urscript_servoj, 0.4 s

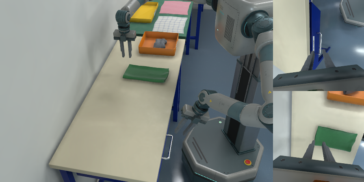R joints 81 50 -87 102 -97 87 -10, 603 -305 993, 0 0 -100, -88 47 0, 33. L joints 65 65 -106 133 28 -58 -19, 469 283 862, 42 -15 -90, -86 25 -44, 36. Torso joints 806. Base. Camera 858 1165 1949, -15 -75 -64, -97 25 -6
servoj([1.4125, 0.8796, -1.5252, 1.7806, -1.6881, 1.5145, -0.1822]) # right
rq_move(190) # right
servoj([1.1348, 1.1389, -1.8543, 2.3244, 0.4847, -1.0146, -0.3329]) # left
rq_move(184) # left
set_torso([0.806])
set_base([0.000, 0.000, 0.0000])

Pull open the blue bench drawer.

servoj([1.4114, 0.8785, -1.5259, 1.7781, -1.6889, 1.5136, -0.1835]) # right
servoj([0.8036, 1.0810, -1.8070, 2.0448, -0.1741, -0.6647, -0.1400]) # left
